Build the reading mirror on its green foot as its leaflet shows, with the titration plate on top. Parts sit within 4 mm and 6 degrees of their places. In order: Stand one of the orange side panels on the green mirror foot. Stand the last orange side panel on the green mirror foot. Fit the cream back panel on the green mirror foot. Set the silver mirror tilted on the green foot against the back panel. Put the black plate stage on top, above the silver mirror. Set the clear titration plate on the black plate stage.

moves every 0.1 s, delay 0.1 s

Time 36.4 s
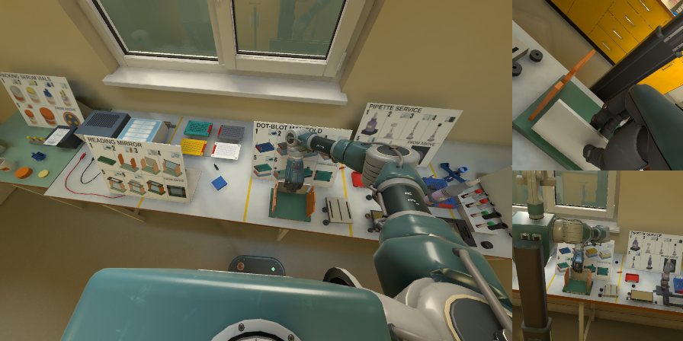C560 R542675332498600495499495400018t515529624i522563626m504562625r487561622l473561610e575587302 E504560

Rm500503500r500505499l500507500
hold
Rm500501500
hold
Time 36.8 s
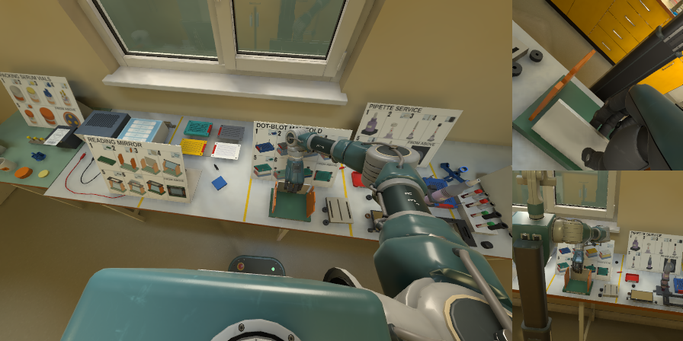C560 R542675332498600495499495400022t515529624i521565626m504565625r487566621l472568610e575587302 E504560

hold
hold
R499492499
R499483499
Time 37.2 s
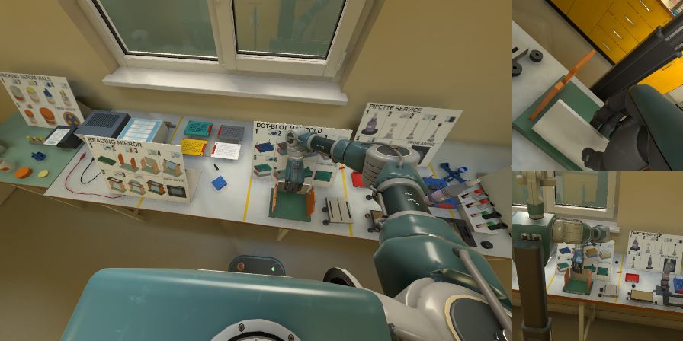C560 R542674332498600495499495400022t515529624i521565626m504565625r487566621l472568610e576586302 E504560

R499476499
R500475499
R500473499500500499500
R499472499
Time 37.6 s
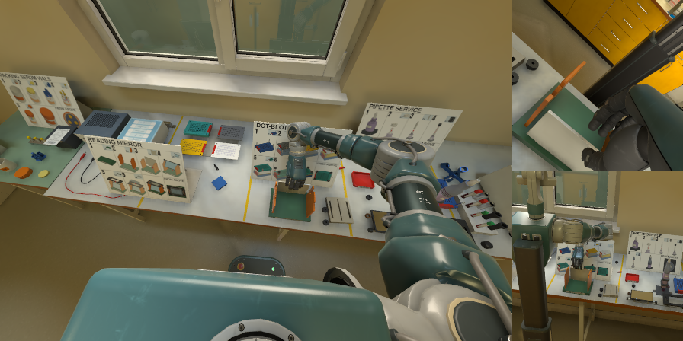C560 R542664332498600495499495400022t515529624i521565626m504565625r487566621l472568610e580581302 E504560

R499475499
R499480499
R499489499
hold
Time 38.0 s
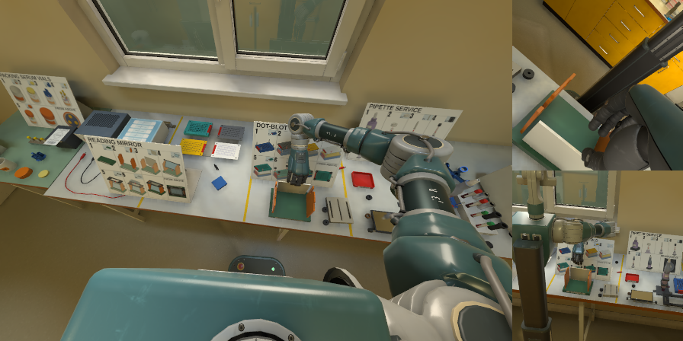C560 R542656332499600495499495400022t515529624i521565626m504565625r487566621l472568610e583577301 E504560

hold
hold
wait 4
Rt500498500i500504500m500501500
Rt500483502i500520500m500512501r500504501l500501500
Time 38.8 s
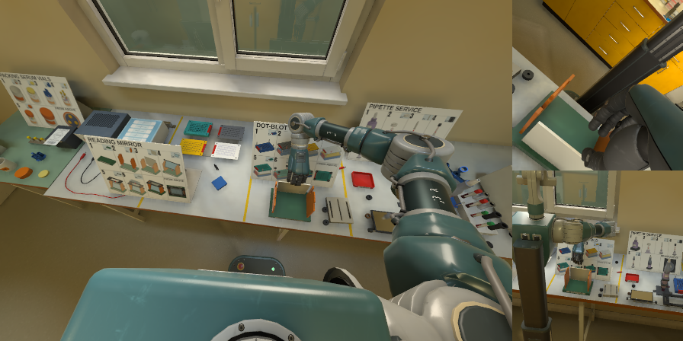C560 R542656332499600495499495400022t515528624i521565626m504565625r487566621l472568610e583578301 E504560

Rt499461498i500543493m500532499r500517502l499511500
Rt500447488i500549487m500547492r500544495l497527497
Rt500455482i500539484m500548484r500551487l496543485
Rt499474485m500530486r501543482l498540479
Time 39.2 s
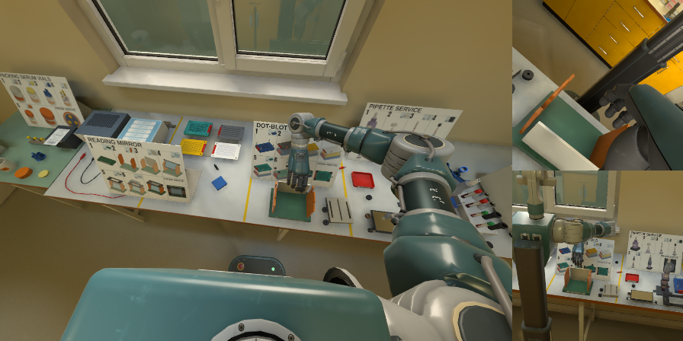C560 R542656332499600495499495400096t515475616i521619615m504614618r487608618l469597606e583578301 E504560

Rt500489490i500511492l499527480
Rm500507495r500510493l501512488
Rt501498497m500504497l501506493
R504499497500504500500t501507507i500494506m500494506r500494506l503493507
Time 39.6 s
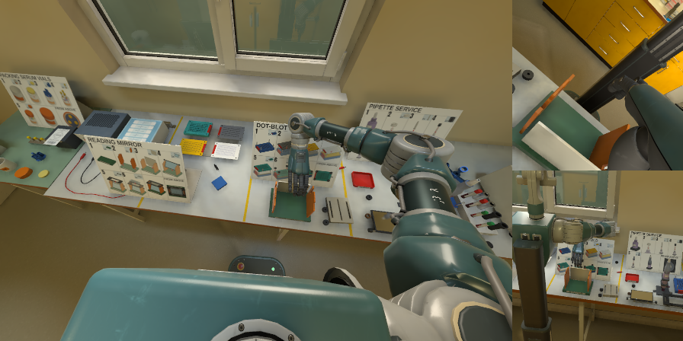C560 R542656332499600495499495400096t515464606i521630607m504630608r487631604l470623586e583578301 E504560

R512500494500511500500t500512510i500488510m500488510r500488510l502489511
R522500491500519500500i500487509m500488509r500487510
R530500488500527500500t500508505i500488508m500492506r500488508l501496504
R535499486501532499500t500505503i500495503m500495503r500494504l500497502
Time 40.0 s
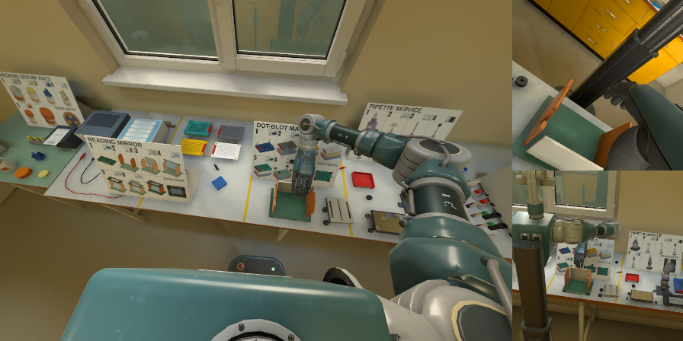C560 R549656330498600495481495402096t515475615i521617617m504618618r487618615l471613596e588577298 E504560

R537500485500534499500t500504502i500496503m500495503r500496502
R537500486500534499500t500503502m500497502
R536500486500534500500t500499501i500499501m500499501
R536499486500533500500t500501500i500496502m500497501e530489460
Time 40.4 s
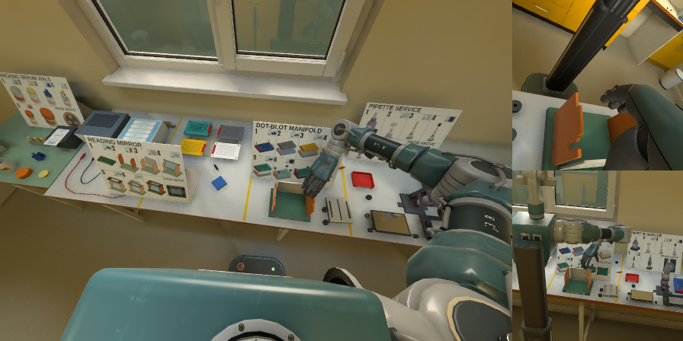C560 R563656324498600496437496422096t515480619i521612621m504613622r488613618l472608600e603576284 E504560

R537500486500533499500t500499499i500499500m500499500e526488462
R537500486500533499500t500502501l500502499
R537500486500534499500t500501501i500502499m500501500
R536499486501534500500m500501500l500502498
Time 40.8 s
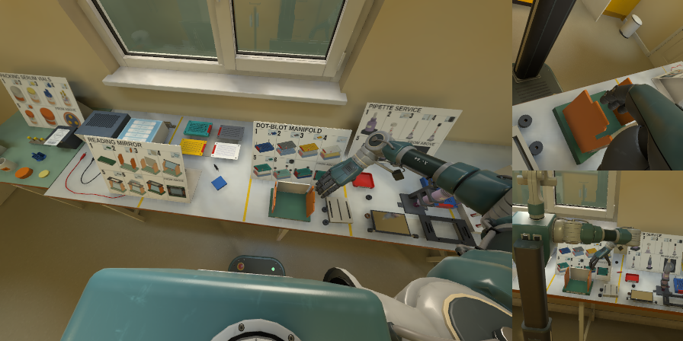C560 R579657319497600498409496459096t515480619i521611621m504612622r487613618l472608600e614572267 E504560

R536500486501534499500
R537500485500533499500
R536500486500533500500
R536500487500533500500
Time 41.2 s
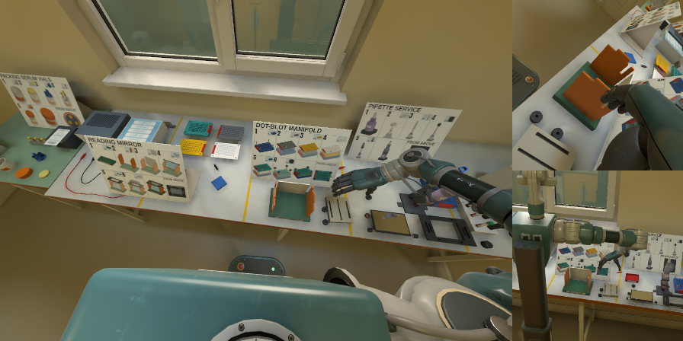C560 R596656313497600499401497512096t515482620i521612621m504612622r487613618l472610598e621565247 E504560

R537500486499534500500
R537499486499534500500
R536500486499534500500
R536500486500533500500
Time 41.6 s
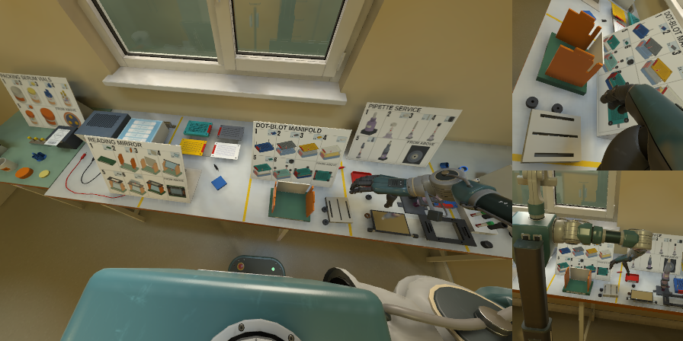C560 R609656309497600499415498552096t515482620i521612621m504612622r487613618l472610598e622560238 E504560

R536500486500533500500
R537500486499533500500
R536501486499534500500
R536506486499534500500
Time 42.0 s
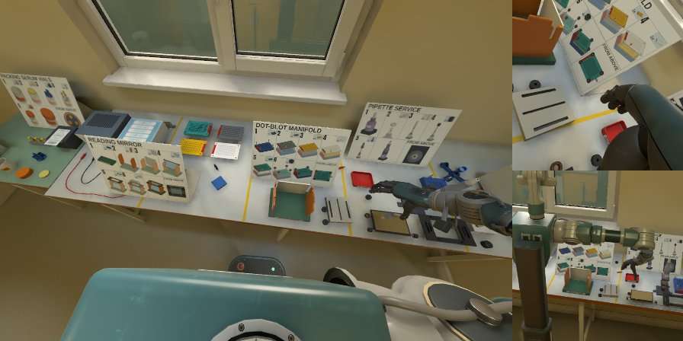C560 R625657303496600500448498585096t515482620i521612621m504612622r487613618l472610598e623554230 E504560

R535512486499533499500
R534521488499531499500
R530531490500527500500
R523539493500522500500
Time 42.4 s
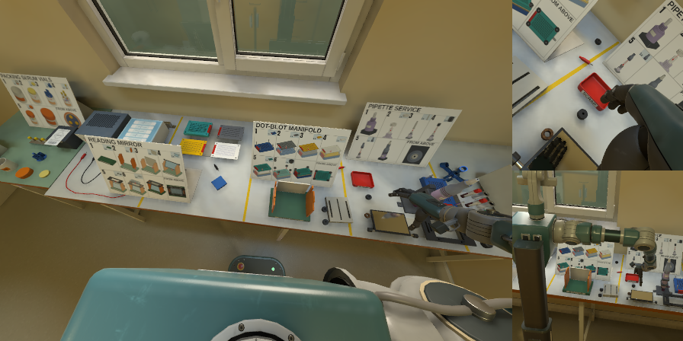C560 R639663298496600500491500600096t515482620i521612621m504612622r487613618l472610598e623552228 E504560

R515543495500515499500
R508541497500509499500
R502532498500505500500
R499520500
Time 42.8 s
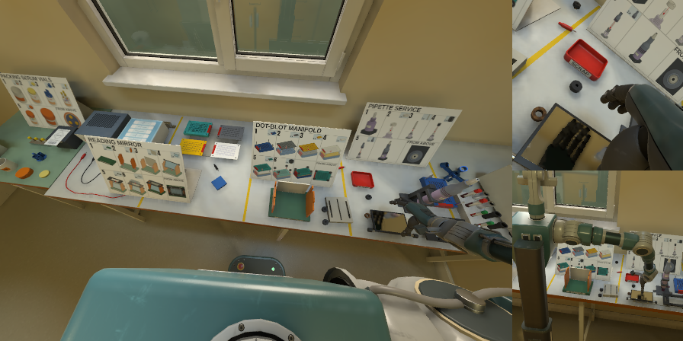C560 R646680296496600500510500599096t515482620i521612621m504612622r487613618l472610598e622562235 E504560

R499509500
hold
hold
hold
R498499499
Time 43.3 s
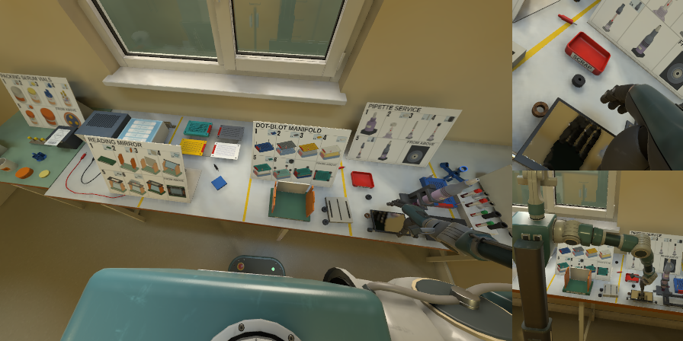C560 R646684296496600500511500599096t515482620i521612621m504612622r487613618l472610598e621567238 E504560

R498500499
R498506498501500499500
R499513497
R499517497500501499500e496516511
R499517498500501499500t500504501i500498501m500497501r500499501l500497502
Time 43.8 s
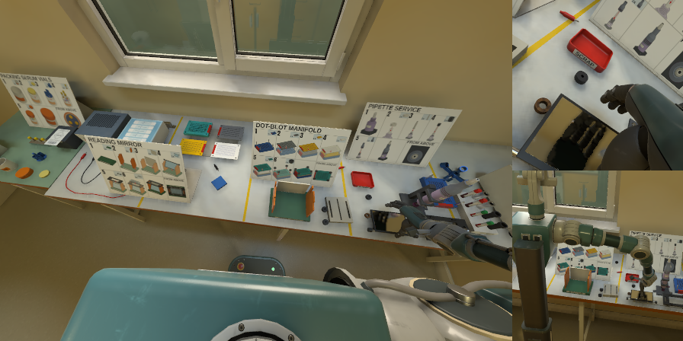C560 R646689295497600501512500599096t515482620i521612621m504612622r487613618l472610598e621571239 E504560

R499515499t500506503i500495503m500495503r500496503l500495504
R498514498m500495503l500495504
R499508499t500504502i500495503m500495502r500495502l500496503
R498503499t500505502i500495502m500494501r500494501l500496502
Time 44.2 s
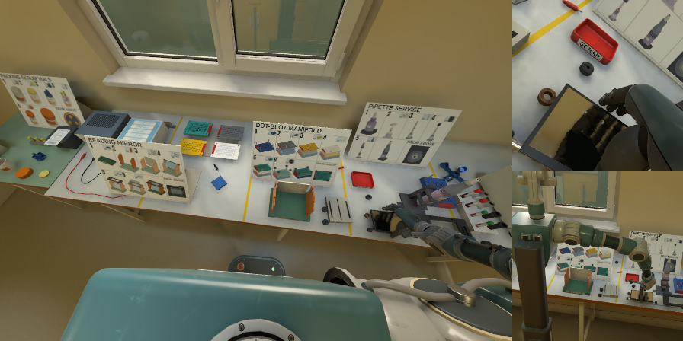C560 R646694295497600501512500599096t515487623i521608623m504607625r488609621l472605602e619575241 E504560

Rt500501500i500495502m500495500r500495501l500497502
Ri501500500m500496500r500494500
Ri500501500m500496500r500495500
Rm500495500r500495500l500498501
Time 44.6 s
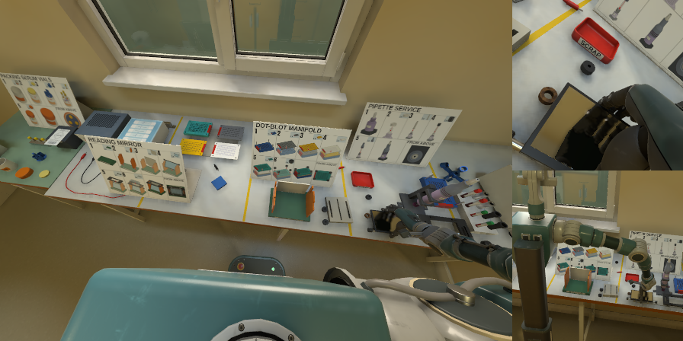C560 R646694295498600501512500599096t515487622i521605625m504601625r488601621l472601604e619576242 E504560

Rm500495500r500494500l500497502
Rt500510503m500501500r500499500
Rt500516504i500497501m500501500r500499500
Rt500521504i500494502m500498500
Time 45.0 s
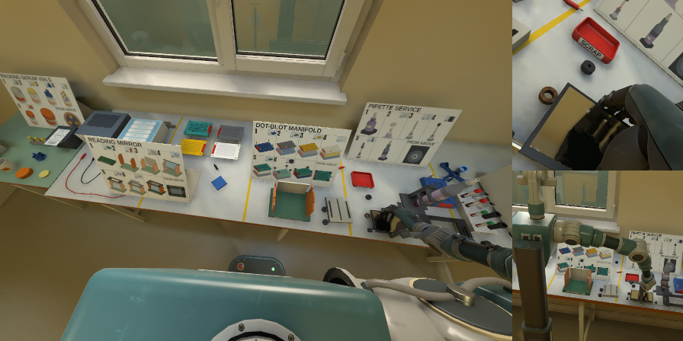C560 R646694295498600501512500599096t515489623i521605624m504600625r487599621l472598606e619576242 E504560

Rt499519503i500493502m500494500r500495501
R498498500t499517502i500492502m500493500
hold
Rt498516502i500493502r501494501
hold
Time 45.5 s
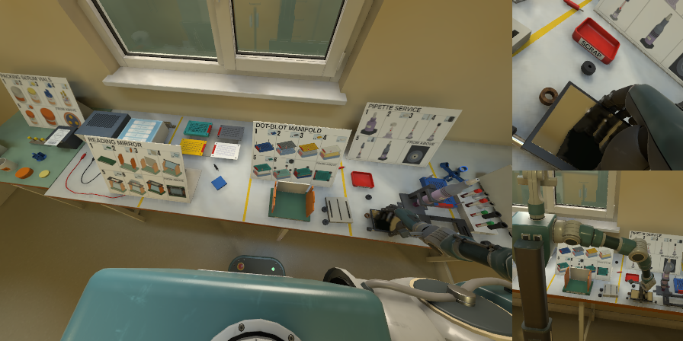C560 R646694295497600500512500599095t516492624i521604625m504600625r487601621l472597606e619576242 E504560

hold
R499488499
R499477499
R500465499
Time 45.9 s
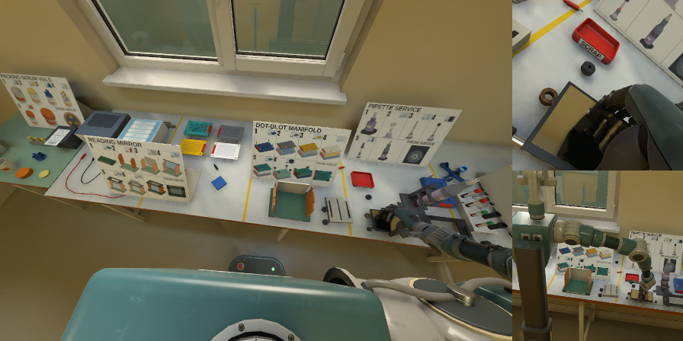C560 R646693295497600501512500599095t515492624i521604625m504600625r487601621l472597606e619574241 E504560

R497459498
R495452499500497500500
R490449499500493500500
R483451501499487500500t497515503m501493501
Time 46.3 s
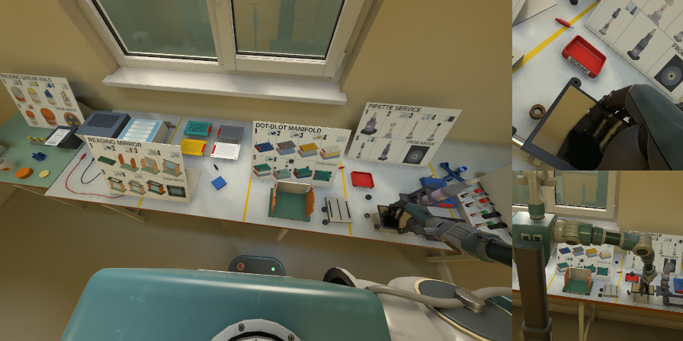C560 R645675295498600501510500600095t515492624i521604625m504600625r487601621l472597606e623557231 E504560

R473457502499480500500
R466464504499473499500
R461474505498468499500
R459483506498465499500
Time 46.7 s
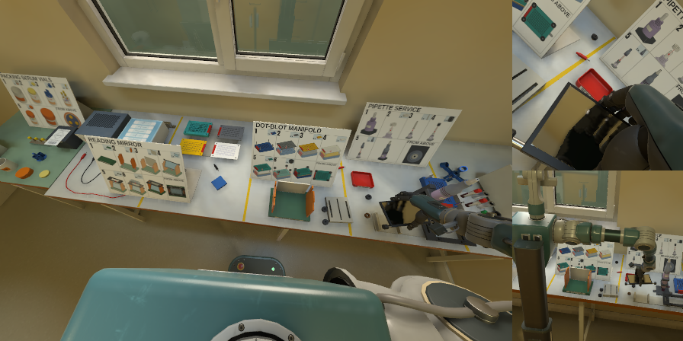C560 R634658297499600500480500598096t514491624i521603625m504600626r488600621l472597606e622549225 E504560

R457492507498464499500
R457497507498465499500
R456499508498465499500
R457498508499465499500t500516502i500495501m500494500
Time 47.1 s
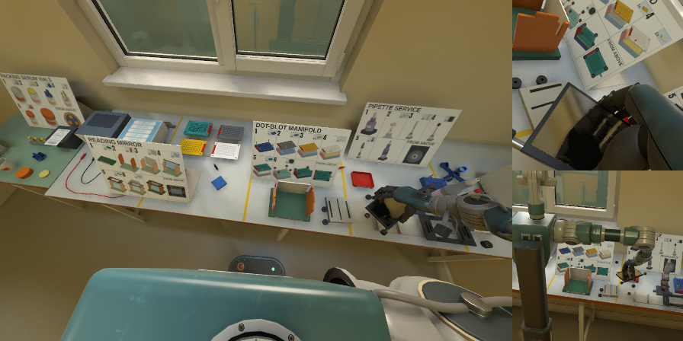C560 R620656300501600497440503580096t514491624i521603625m504600626r488600621l472597606e623551228 E504560

R457498508499464499500
R456499507499465499500
R456499507499465499500e497526521
R457498507499465499500e496527522
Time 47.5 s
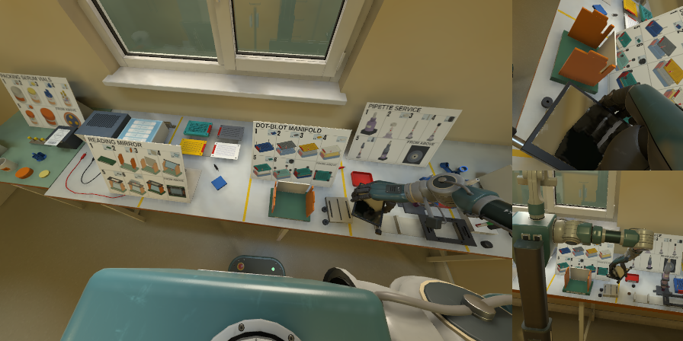C560 R603656303505600496409506541095t515492624i521603625m504600625r488600621l472597606e623558234 E504560

R457499505499465498500
R457498507501465498500
R456499506501465498500
R457499506501465499500
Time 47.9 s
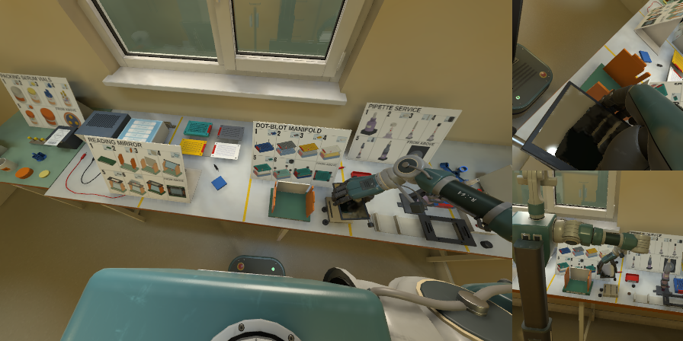C560 R584656307509600499401509486094t515492624i521603625m504600625r488600621l472597606e620571247 E504560

R457498507501465499500
R457498507501465498500
R457499506501465498500
R457499505501465498500
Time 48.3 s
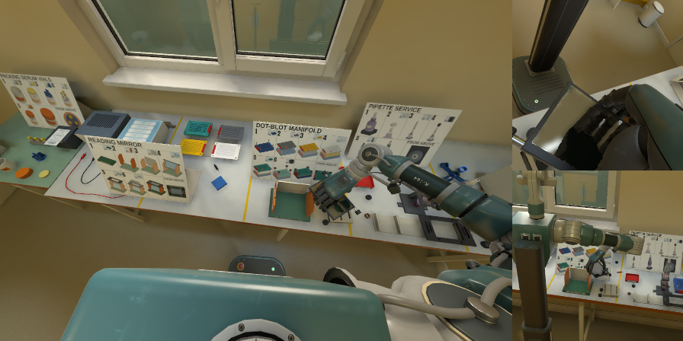C560 R567656310510599505420511440094t515492624i521603625m504600625r488600621l472597606e614580261 E504560

R457500506501465498500e476515540
R457502506501465498500e473512542
R458505506500466498500e470510541
R463507505500469499500
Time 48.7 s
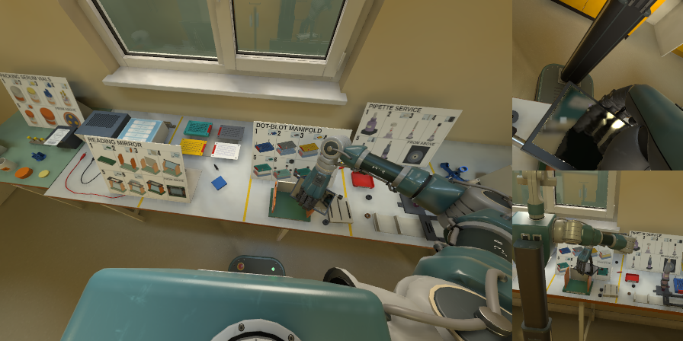C560 R552656313508599511454513412094t515492624i521603625m504600625r488600621l472597606e606584274 E504560

R472511504501477499500
R483512502501486499500
R492508500500494500500
R497503499500498500500
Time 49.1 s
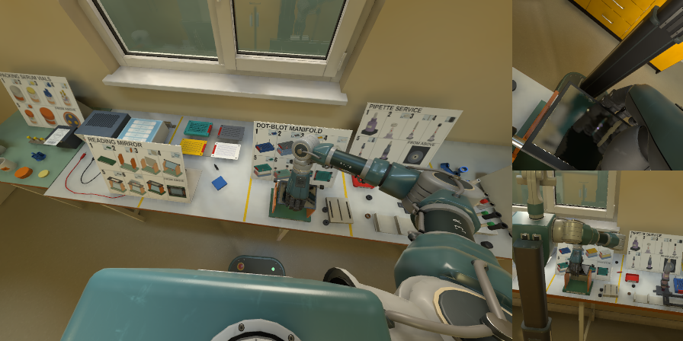C560 R541661315506599514486514402094t515492624i521603625m504600625r488600621l472597606e596589284 E504560

hold
hold
R499501500501500501500
R499504501501499501500
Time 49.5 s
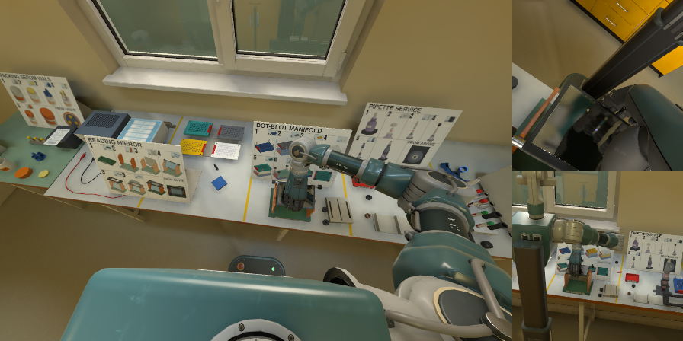C560 R540662315505599514488514402094t515492624i521603625m504600625r488600621l472597606e595589285 E504560

R500509501502499501500
R499512500504500500500
R499514499506500499500
R499515498508500499500
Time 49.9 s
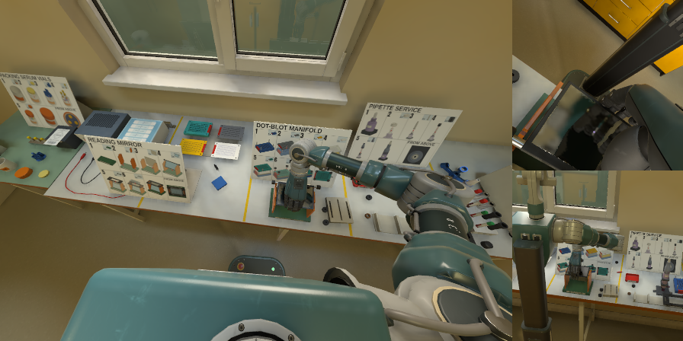C560 R540666316505598518488518402094t515492624i521603625m504600625r488600621l472597606e595591284 E504560

R499516498509500499500
R499516499509500499500t499514503i499495502r500493501
R498517499509500499500
R498517499508500499500
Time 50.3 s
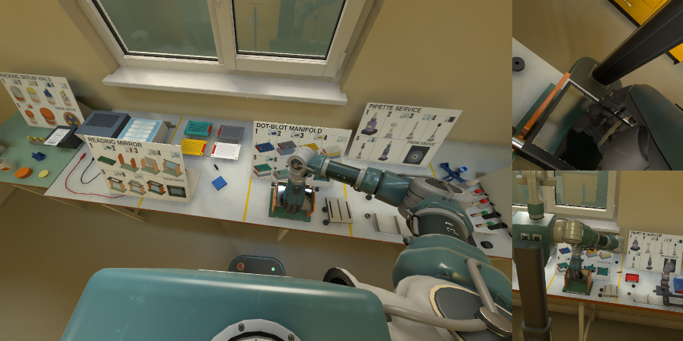C560 R540672316506596528489528405095t515492624i521604625m504600625r488600621l472597606e595592282 E504560

R499518499508500499500
R499518499508500499500
R499517499508500499500
R499516499508500499500
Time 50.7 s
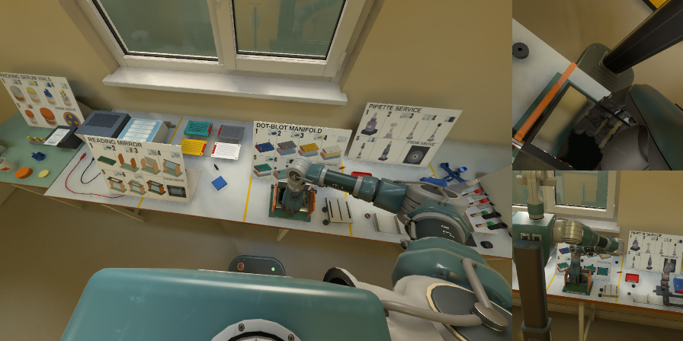C560 R540681316508591540489540409096t515491624i520604625m504600626r487600621l472597606e595596279 E504560

R499512500508500499500
R499507500508500499500
hold
R499499500502500500500
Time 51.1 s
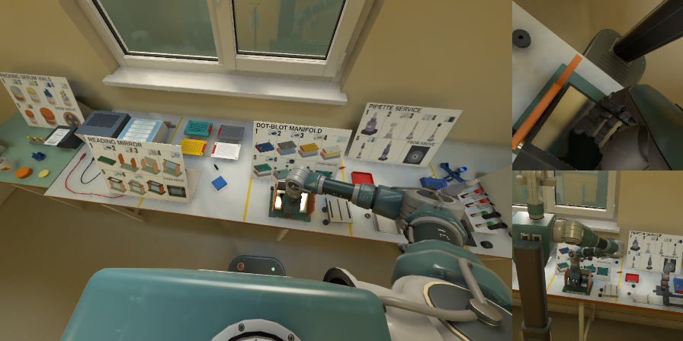C560 R540685317509586549490550414096t515491624i520604625m504600626r487600621l472597606e595598277 E504560

R499499500
hold
hold
Rt499512502i500496501m500496500r501496501
R500498499t499504501i500499500m500499500r500499500l500501500
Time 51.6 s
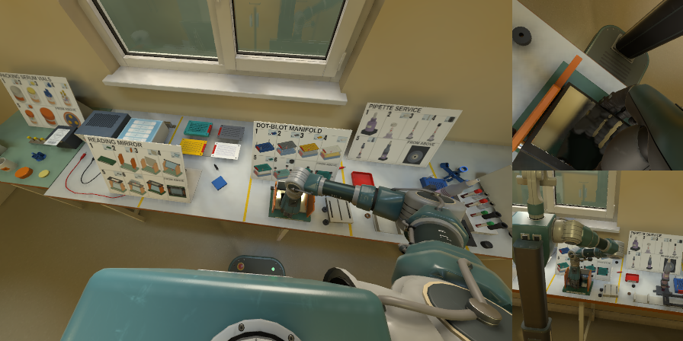C560 R540685317509586550490551414096t515491624i520604625m504600626r487600621l472597606e595598277 E504560

Rt500499500i500501500m500501500r500501500
Rt500499500m500502500
Rt500499500i500502499m500502500r500502500l500502499
Rt500499500i500503499m500502500r500503500l500502499
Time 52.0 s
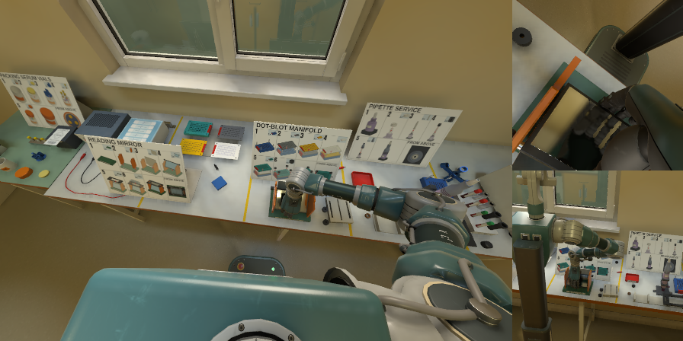C560 R540685317509586550490551414096t515488623i521605624m504601626r487601621l472598606e596598277 E504560

R499498499i500504498m500502500l500502499
R498493495500500499500i500503499m500503500r500504500l500503498
R497485490499500499500i500499500l500505497
R497478488496500499500t500501500l500504498
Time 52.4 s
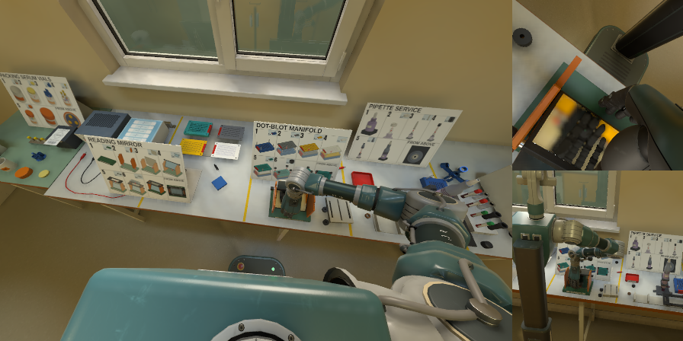C560 R540683316509586550490551414096t515487623i520606624m504605626r487606621l472601604e597597277 E504560

R498474490492500499500l500501500
R499469495484500500500l500501500
R500465500477500502500
R500461503476500503500
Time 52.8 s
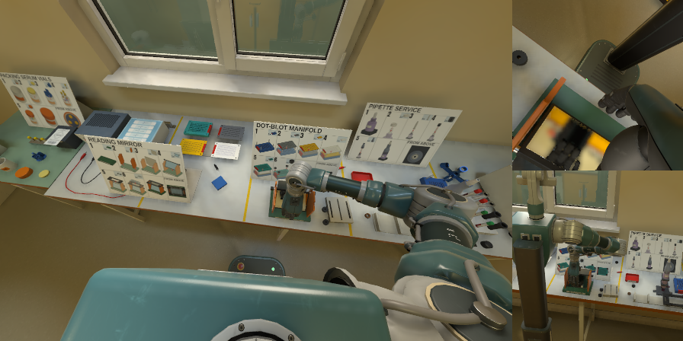C560 R540674313510591540491540409096t515488623i520605624m504606626r487607621l472604603e597594279 E504560

R499461503480500503500l500501500e496485517
R499468501488500501500
R499477500494500500500
R499488498
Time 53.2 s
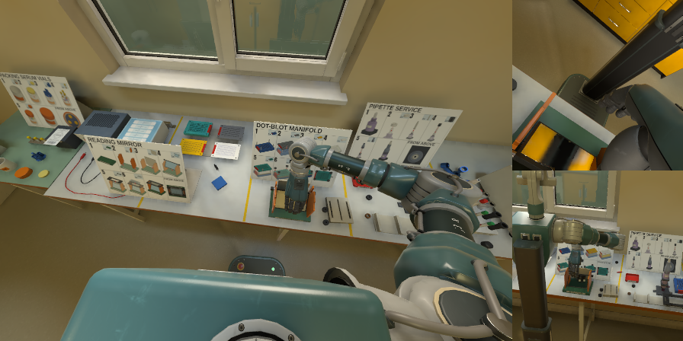C560 R540659313506599514490514402096t515488623i520605624m504606626r487607621l472604603e596588285 E504560

hold
hold
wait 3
R499501499
hold
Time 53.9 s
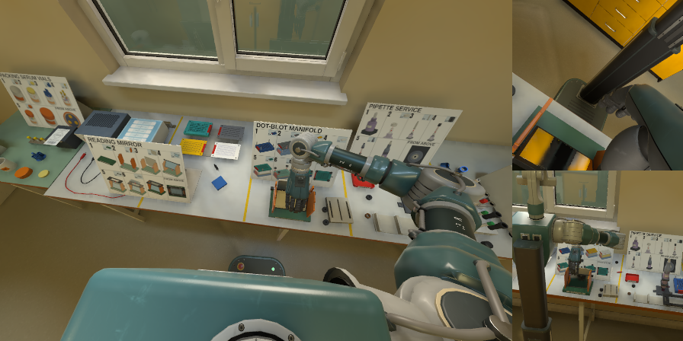C560 R540656313506599512490512401096t515488623i520605624m504606626r487607621l472604602e596587285 E504560

hold
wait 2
Ri501500501m501500500r500491501l500498501
Ri502500500r500467497l501481507
Ri503500500m502501500r502440474l505450499
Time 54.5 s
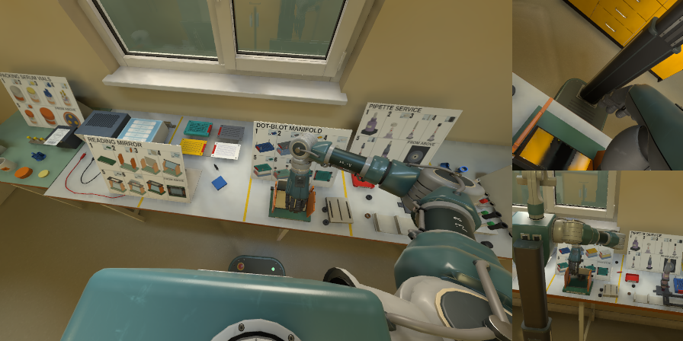C560 R540656313506599512490512401096t515488623i521606624m504606626r487604622l472603603e596587285 E504560

Rm502501500r503447449l507439472
Rr503472454l505460454
Rl501487463
Rl500501484
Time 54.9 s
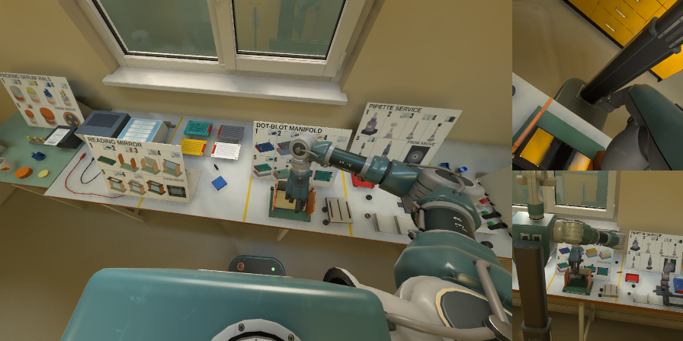C560 R540656313506599512490512401096t515488623i523602625m506606626r490540572l478538570e596587285 E504560

Rr500501495l501501494
hold
Rr500500498
Rl500500499
